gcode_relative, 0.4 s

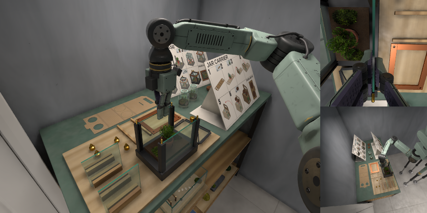R 649 17 148, -1 0 -100, 100 5 -1, 2. Base. Camera 312 295 444, 66 -53 -53, -63 -77 -1

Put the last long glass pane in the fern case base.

G91 G1 X0.1 Y0.2 Z-0.7 A-0.1 B-0.1 C0.0 S15.0
